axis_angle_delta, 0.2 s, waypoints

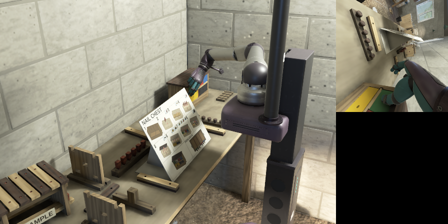R 547 -328 148, 51 20 -84, -37 93 0, 73, tips 17 4 125, 23 92 125, 6 92 125, -10 40 66, -21 40 59. Base. Camera -397 1360 930, 50 -75 -43, -84 -54 -3

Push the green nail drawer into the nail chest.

position: 0.1 0.1 0.0; rotation: -0.03 -0.18 0.98 0.1; gripper: 7.6; thumb: -0.3 -0.2 -0.1; index: 0.0 0.0 0.0; middle: 0.0 0.1 0.0; ring: 0.0 0.0 -0.1; little: 0.0 0.0 0.0
base: 0.0 0.0 0.0
